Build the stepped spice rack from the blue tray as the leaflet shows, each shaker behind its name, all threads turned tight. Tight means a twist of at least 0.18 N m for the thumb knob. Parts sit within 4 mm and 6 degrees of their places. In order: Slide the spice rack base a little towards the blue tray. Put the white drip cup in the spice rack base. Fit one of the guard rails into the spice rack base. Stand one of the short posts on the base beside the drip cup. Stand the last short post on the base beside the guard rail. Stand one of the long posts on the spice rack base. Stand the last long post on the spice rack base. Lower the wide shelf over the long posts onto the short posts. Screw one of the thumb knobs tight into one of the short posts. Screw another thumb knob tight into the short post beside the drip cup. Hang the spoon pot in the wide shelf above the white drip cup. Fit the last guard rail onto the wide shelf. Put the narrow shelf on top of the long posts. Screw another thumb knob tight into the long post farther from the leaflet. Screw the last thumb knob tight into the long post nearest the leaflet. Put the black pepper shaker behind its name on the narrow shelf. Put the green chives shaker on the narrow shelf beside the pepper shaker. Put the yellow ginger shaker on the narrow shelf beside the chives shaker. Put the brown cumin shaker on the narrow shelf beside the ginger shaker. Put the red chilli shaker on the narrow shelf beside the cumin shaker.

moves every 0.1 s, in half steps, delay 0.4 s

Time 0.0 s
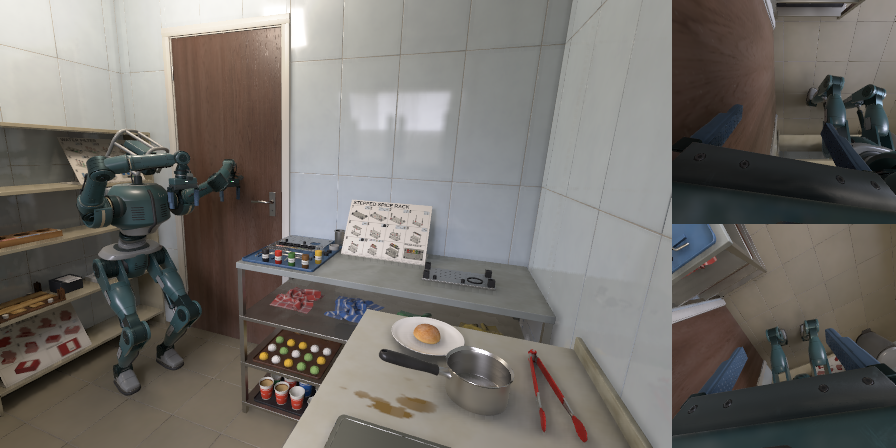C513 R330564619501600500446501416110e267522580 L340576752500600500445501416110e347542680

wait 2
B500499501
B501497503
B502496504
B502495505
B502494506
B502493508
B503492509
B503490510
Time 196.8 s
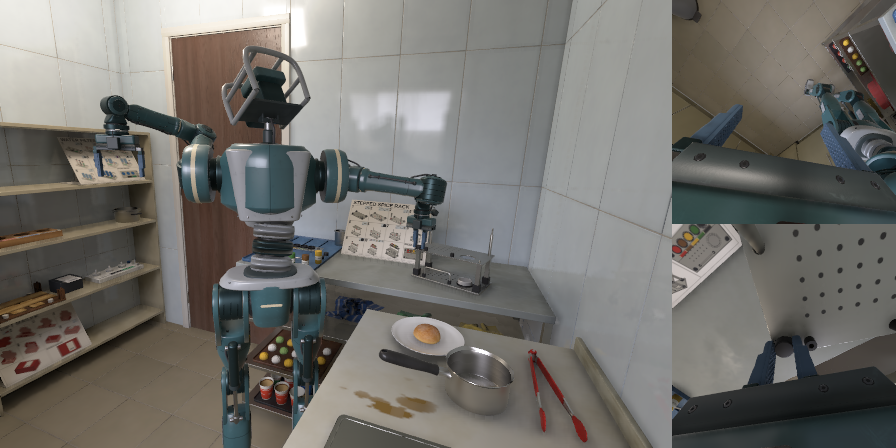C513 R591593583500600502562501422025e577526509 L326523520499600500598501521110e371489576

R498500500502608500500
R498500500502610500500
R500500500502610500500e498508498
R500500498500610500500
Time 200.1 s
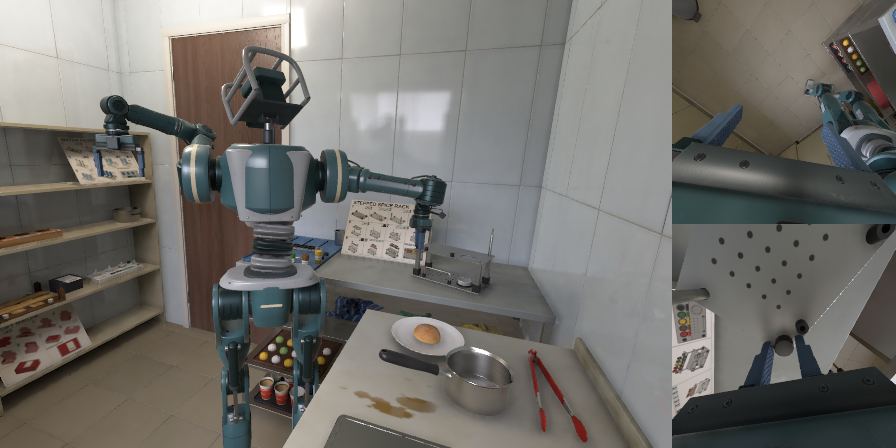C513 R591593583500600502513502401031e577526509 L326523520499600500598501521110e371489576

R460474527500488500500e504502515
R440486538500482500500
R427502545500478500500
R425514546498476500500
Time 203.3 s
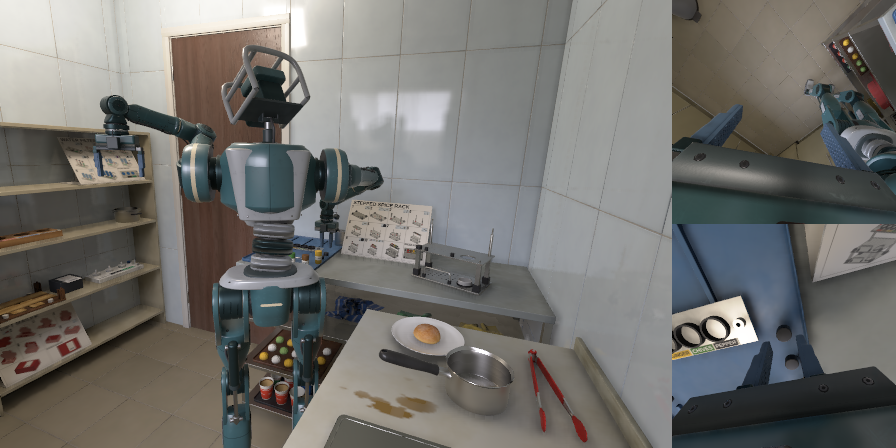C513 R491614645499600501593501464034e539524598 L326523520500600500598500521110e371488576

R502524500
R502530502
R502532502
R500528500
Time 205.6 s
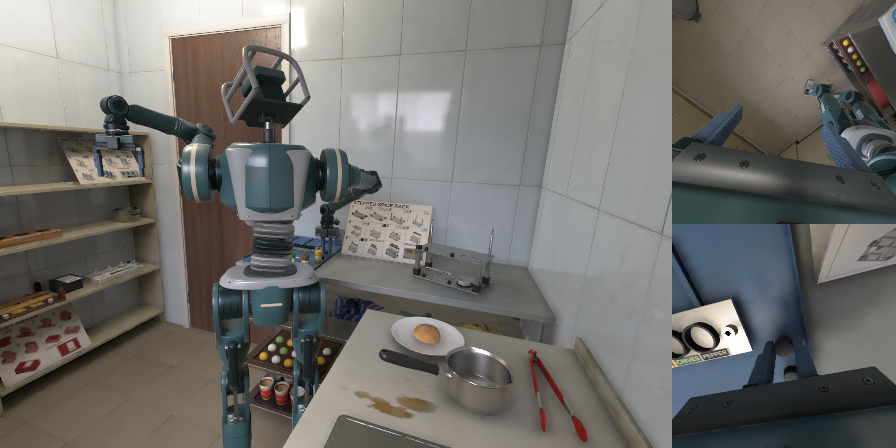C513 R492619645499600501594501466025e539527598 L326523520500600500598500521110e371488576

R582468443498472500500
R585468441498470500500
R583470441498470500500
R583470441500470500500
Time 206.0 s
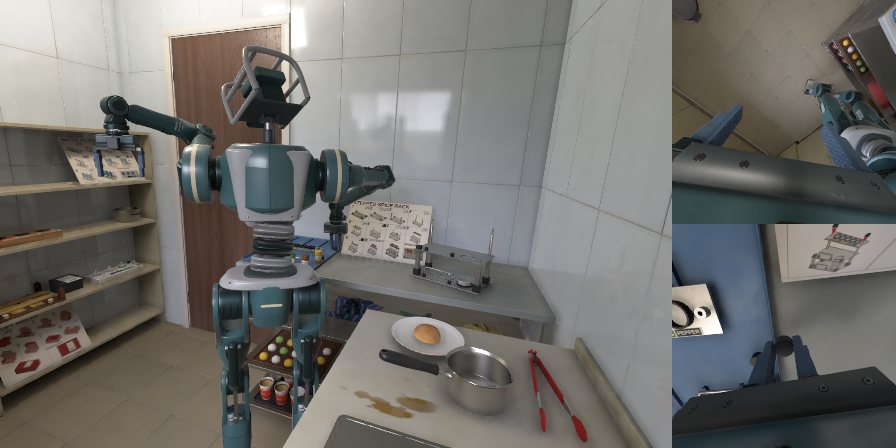C513 R506612635499600502598501483025e554521588 L326523520500600500598500521110e371489576

R582470443500470500500
R582470443500470498500
R580468442498470498500
R582468443498470500500
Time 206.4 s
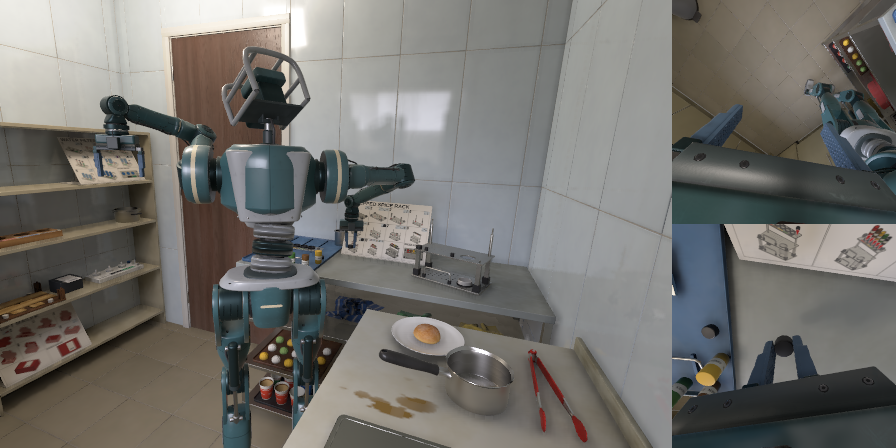C513 R525605622499600502600501505025e570519569 L326523520500600500598500521110e371489576

R583470441498470500500
R583470441500470500500
R582470443500470498500
R582470443500470498500e497516405
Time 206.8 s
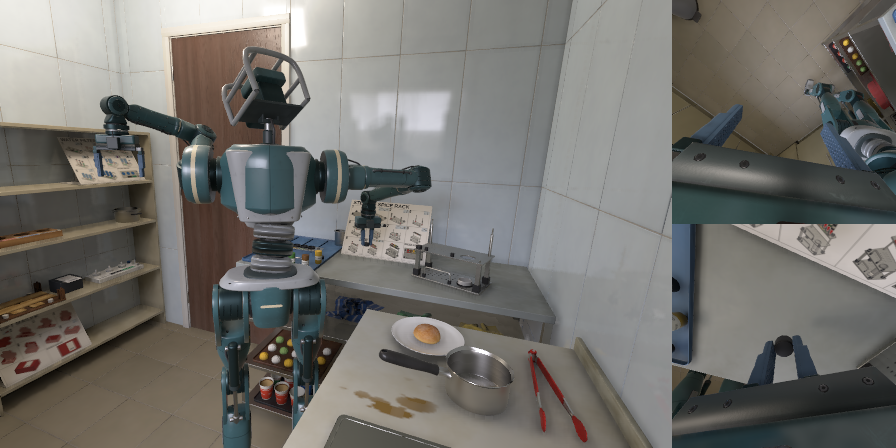C513 R543599610499600502596500528025e578521546 L326523520500600500598500521110e371489576

R582470443498470500500e492518412
R582470443498470500500e488510422
R582472443500468500500e485506431
R583474441500470498500e483504435
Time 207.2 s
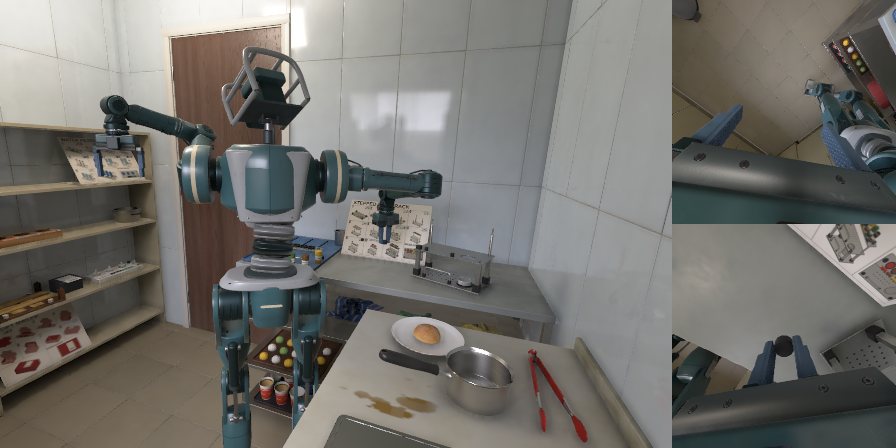C513 R561592597500600502588499548025e580524524 L326523520499600500598500521110e371489576

R583482441500470498500e483502447
R582490443498470500500e484502453
R582496443498470500500
R582498443500468498500
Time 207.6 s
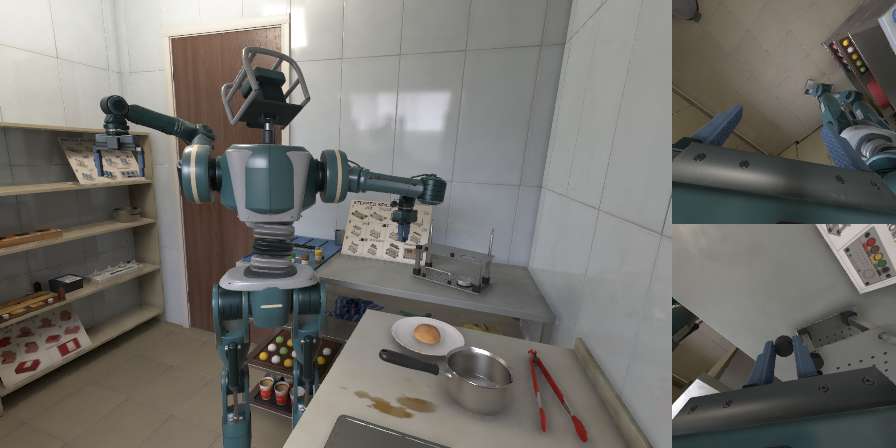C513 R579586584500600502575499567025e576526508 L326522520499600500598500521110e371489576

R582500443500468498500
R582500443500470500500
R582500443500470500500e494502487
R583500441500470498500
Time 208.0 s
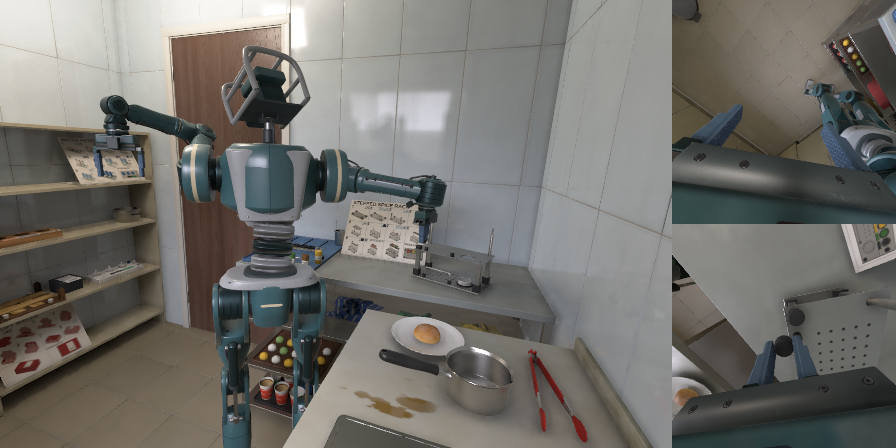C513 R597584571500600502558499582025e573525499 L326523520499600500598500521110e371489576

R583504441500470498500
R583506441500470498500
R580508444498470498500
R578512448498470498500
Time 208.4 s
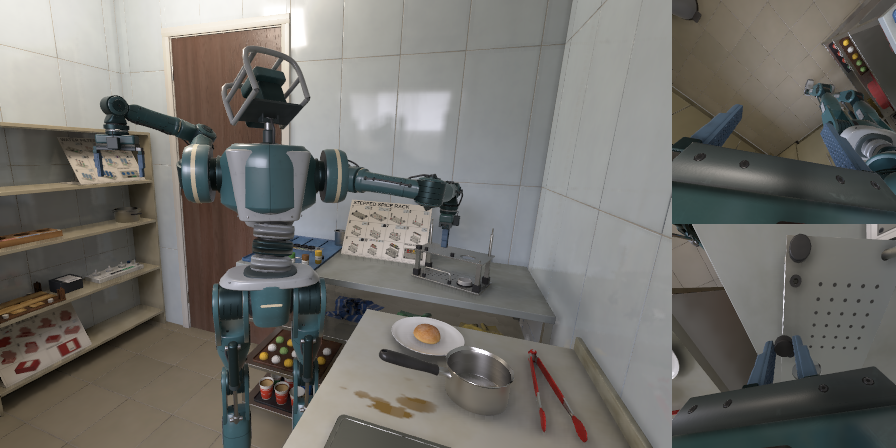C513 R615585558500600502538498593025e572525496 L326523520500600500598500521110e371489576

R564512458500476500500
R542510471500484500500
R522506485500490498500
hold
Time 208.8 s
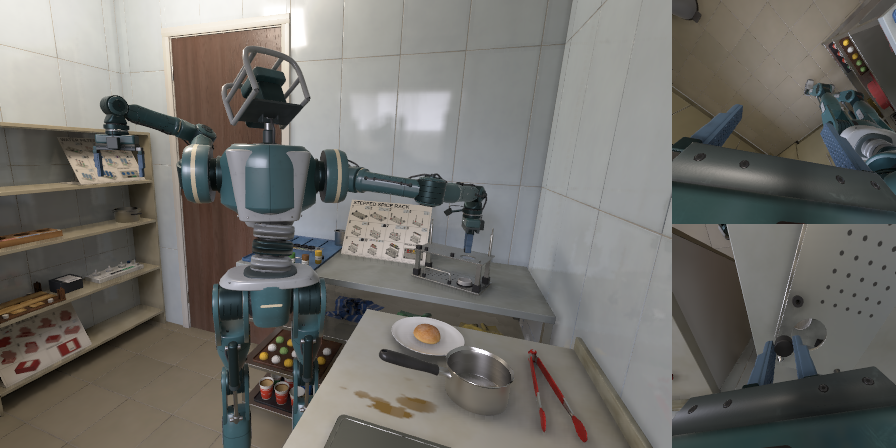C513 R634587545500600502515498599025e573525499 L326523520500600500598500521110e371489576

hold
hold
hold
hold
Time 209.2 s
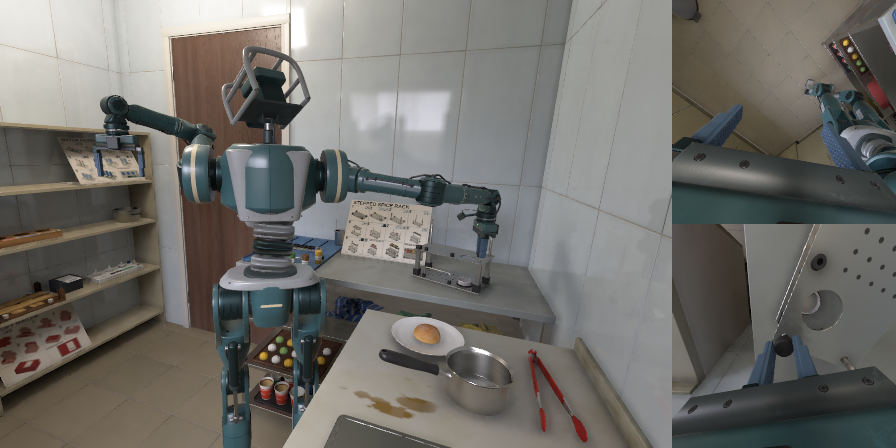C513 R638588542500600502509498600025e574525501 L326523520500600500598500521110e371489576

R500500502
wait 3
R500504500
R502508500
R502512500498500500500
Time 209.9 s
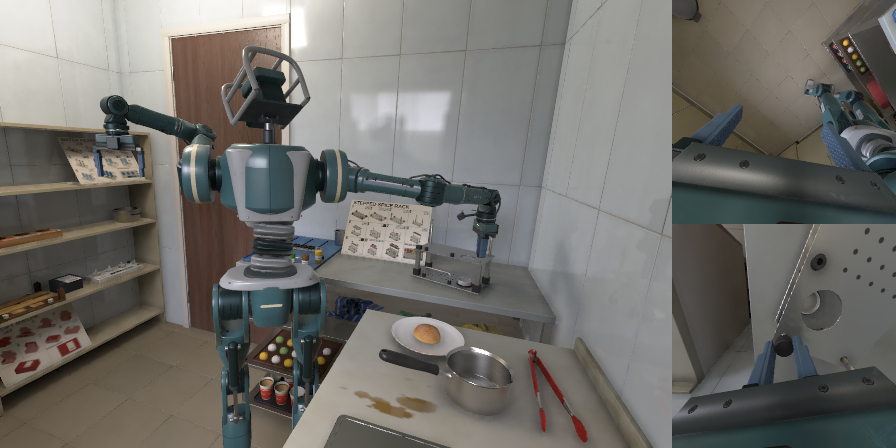C513 R638588542500600502509498600025e574525501 L326523520499600500598500521110e371489576

R500516500
R500516500
R500514500
R500510500
R500506500
